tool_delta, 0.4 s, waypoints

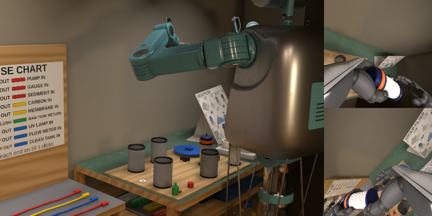R 230 135 1931, -76 13 -64, -34 76 55, 77, tips 15 1 124, 24 93 126, 7 93 126. L 131 145 1849, 86 12 49, 40 -76 -52, 46, tips 15 -18 124, 24 -78 125, 6 -78 125. Base. Camera 658, 1 21 98, 100 -3 0

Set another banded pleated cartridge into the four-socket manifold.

R528486526505517511499i500499500m500500500 L535512480497517489485t502483497i499509499m500510498 B500500500
